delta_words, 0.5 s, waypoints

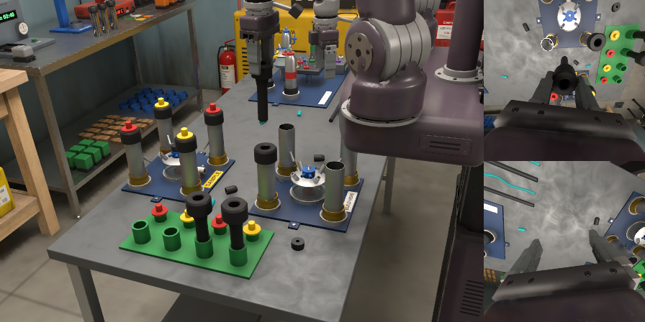R 216 450 1344, 0 100 0, 13 0 -99, 92. L 25 350 1093, -1 100 -1, -58 -1 -81, 43. Base. Camera 681, -3 48 87, 100 6 0

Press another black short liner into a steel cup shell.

R right 1 tipaway 0 L right 63 down 13 away 36 tipaway 0 close 1 B500500500
